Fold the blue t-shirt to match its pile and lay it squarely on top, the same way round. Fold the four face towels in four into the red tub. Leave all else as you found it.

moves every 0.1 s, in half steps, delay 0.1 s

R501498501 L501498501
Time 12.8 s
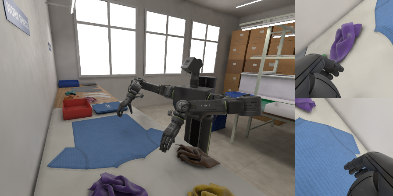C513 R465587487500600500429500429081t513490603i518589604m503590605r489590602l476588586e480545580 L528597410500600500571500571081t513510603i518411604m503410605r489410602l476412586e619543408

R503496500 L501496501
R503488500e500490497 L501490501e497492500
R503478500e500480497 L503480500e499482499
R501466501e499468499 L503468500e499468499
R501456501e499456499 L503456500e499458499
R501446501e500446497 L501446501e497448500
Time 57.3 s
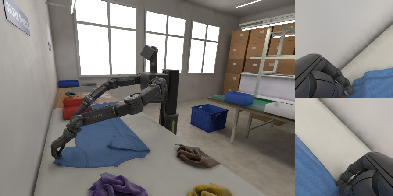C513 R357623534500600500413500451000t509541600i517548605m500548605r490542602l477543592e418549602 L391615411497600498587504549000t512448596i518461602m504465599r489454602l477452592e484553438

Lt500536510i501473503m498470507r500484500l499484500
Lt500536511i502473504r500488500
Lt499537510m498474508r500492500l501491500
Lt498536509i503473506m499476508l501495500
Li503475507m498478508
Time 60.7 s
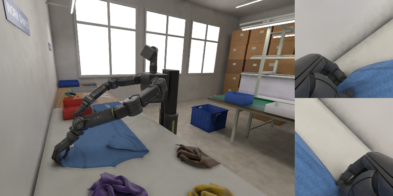C513 R357622534500600500413499451000t510541601i517548605m501549605r490542602l477543592e418549602 L391623415496600497577505564006t514465600i517449604m503444604r489445602l477444592e483556440

L504500504t500496499i500504499m500504500r500504500l500504500
L504500504t500495499i500505499m500503500r500504500
L504500504t500495498m500503500r500503500l500503500
L504500504t500495498i500505499m500503500r500502500
L506500506t500494498i500506499r500502500l500503500
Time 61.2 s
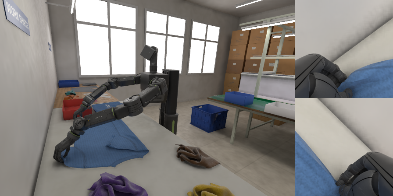C513 R357622534500600500413500451000t510541601i517548605m501549605r490542602l477543592e418549602 L392623415496600497577505564002t514463601i518450604m504449604r489450602l476449592e483556439

Lm500503499r500502500
L504502504t500493498i499507498r500502500
Lt500492497m500503499r500502500l500502500
L503502503i499507498r500502500
Li500508498
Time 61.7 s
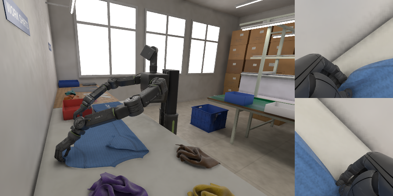C513 R357622534500600500413499451000t510541600i517548605m501549605r490542602l477543592e418549602 L392623416496600497577505564000t514463601i517450605m503451604r489453602l476452592e484556439

hold
Lt501491497i500508497m500503500r500501500
Li500508497l501501500
Li500509497r500501500
Lt501491496m500503499r500502500l500502500
hold
Lt500490496m500504499
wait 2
R504498504500500500500 L509490505i499510497
R509490505499500501500 L517476511499502501500
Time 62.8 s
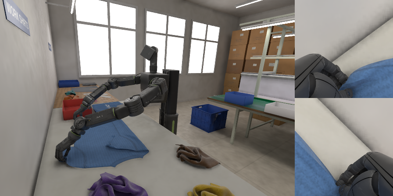C513 R357622534500600500413499451000t510541600i517548605m501549605r490542602l477543592e418549602 L393622416496600497577505564000t514463602i518450605m503452605r489456602l476454592e484556439

R513484507497500503500 L526460516497502503500r500501500
R516478510497500506500 L534450519496504504500t501489495m501504498l500501500
R519474510496500507500 L540444522496504504500i499510496e545472471
R519474512496500507500 L542444523496504504500e546468472
R520474511496500507500e499480524 L543444525496504504500
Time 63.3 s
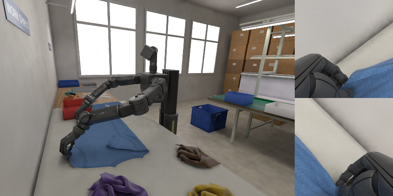C513 R360619535496600498413495451000t510542601i517548605m501549606r490542602l477543592e418546608 L399613419493600495578509562000t514463602i518451605m504453605r489457602l476455592e493551433

R519474512496500507500e499482524 L546444527496504507500
R521472512496500507500 L549440527496506507500
R523474514496500507500 L553438529496506507500
R524472512495500509500 L554438530494506506500
R523474514495500509500 L556442531494506506500
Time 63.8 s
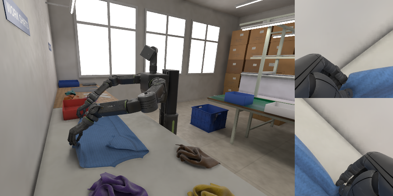C513 R364613537490599495413488451000t510541601i517548605m501549606r490542602l477543592e418543614 L409601424488599491580515558000t514463602i518451605m504453605r489457602l476455592e506546428

R524476515495500509500 L557446533495506509500
R526478516495500509500 L559450534495506509500
R526480516493500510500 L562456534495506509500
R527482515493500510500 L563462535495506509500
R527486515495498511500 L564470534495506509500
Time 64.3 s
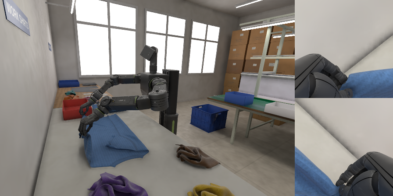C513 R369609540483598490414481452000t510541601i517548605m501549606r490542602l477543592e420543622 L421591431481597487581523554000t514463602i518450605m504453605r489457602l476455592e519543425

R527490515495500511500 L564478534495508509500
R527496515493500510500 L564488534495508509500
R527498515493500510500 L563496535495506509500
R521500512 L547500529
L527502518
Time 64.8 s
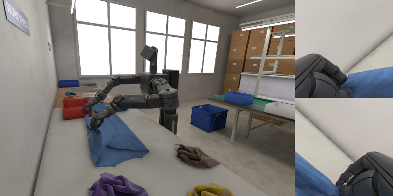C513 R373608542477596487416473453000t510541601i517548605m501549606r490542602l477543592e422546628 L432589437475596485582529550000t514463602i518450605m504453605r489457602l476455592e532541425

R504500504499500501500 L511500508500502500500
hold
hold
hold
hold
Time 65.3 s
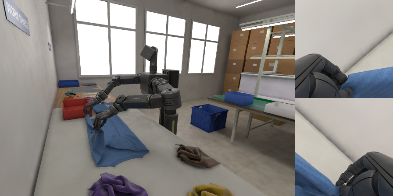C513 R373608542476596486416473453000t510541601i517548605m501549606r490542602l477543592e422546629 L433590438475596485582529549000t514463602i518450605m504453605r489457602l476455592e533541426

hold
R501500501 L501500499
hold
L501500499
hold
hold
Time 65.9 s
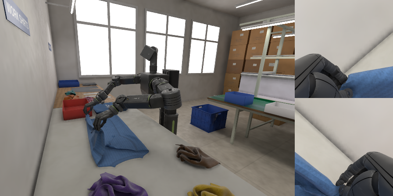C513 R373608542476596486416473453000t510541601i517548605m501549606r490542602l477543592e422546629 L433590437475596485582529549000t514463602i518450605m504453605r489457602l476455592e533541426

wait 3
Re498492496
L501500501
R501500501e498488493 Le493484499
Re498490493 Le492478500
Re500486492 Le490472499
Re501486490 Le487468499
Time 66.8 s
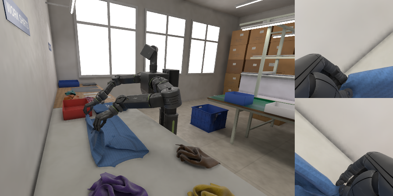C513 R373608542476596486416473453000t510541601i517548605m501549606r490542602l477543592e422544628 L433590437475596485582529549000t514463602i518450605m504453605r489457602l476455592e532538426

Re501484490 Le486466500
Re503482489 Le484464499
Re503482489 Le483462500
Re504482487 Le483462500
Re504480487 Le480462500
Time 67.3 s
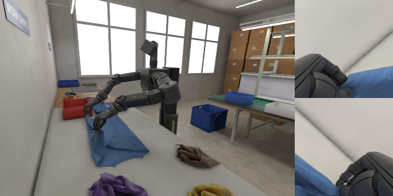C513 R373608542476596486416473453000t510541601i517548605m501549606r490542602l477543592e422540626 L433590437475596485582529549000t514463602i518450605m504453605r489457602l476455592e530530425

Re505480486 Le480464500
Re505480486 Le480462500
Re507480484 Le479464502
Re507480484 Le479464502
Re507482484 Le480468503
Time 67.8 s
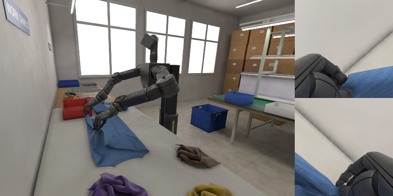C513 R373608542476596486416473453000t510541601i517548605m501549606r490542602l477543592e424536623 L433590437475596485582529549000t514463602i518450605m504453605r489457602l476455592e526522426

R503498503e505484486 Le482474502
Re505488489 Le484478502
L503496503
R501496501e503494491 Le492488500
Re501496493
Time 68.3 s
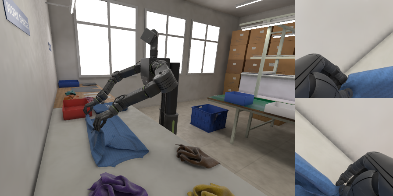C513 R373608542476596486416473453000t510541601i517548605m501549606r490542602l477543592e425534621 L433590437475596485582529549000t514463602i518450605m504453605r489457602l476455592e524518426

hold
hold
hold
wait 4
R510502507499500504500 L520504514497502503500
R519504512496500507500 L539514523494504506500
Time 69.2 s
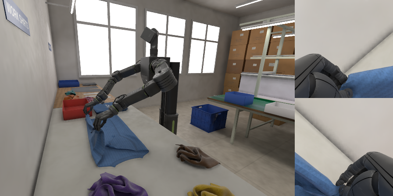C513 R373608542476596486416472453000t510541601i517548605m501549606r490542602l477543592e425533621 L434590437475596485582530549000t514463602i518450605m504453605r489457602l476455592e524517426

R524510515495500511500 L556524531495506509500
R527512515495500511500 L562530534493506510500
R527516515493500510500 L562538534496508510500
R524518515493500510500 L560544533495506509500
R523520514495500509500 L557548530496506507500
